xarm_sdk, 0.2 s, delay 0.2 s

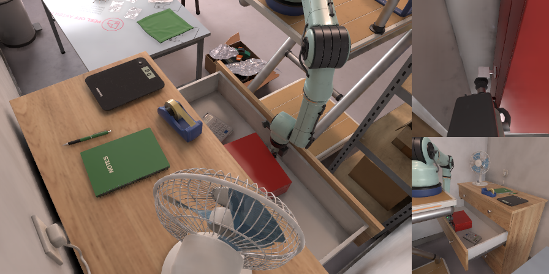R 471 255 41, -3 3 -100, 99 12 -3, 40. Camera 1136 644 1127, -36 -46 -81, -83 56 6
arm.set_servo_cartesian([470.6, 254.6, 41.4, -178.3, -1.8, 96.9])
arm.set_gripper_position(850)

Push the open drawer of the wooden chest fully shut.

arm.set_servo_cartesian([472.5, 269.5, 45.0, -178.4, -1.8, 96.9])
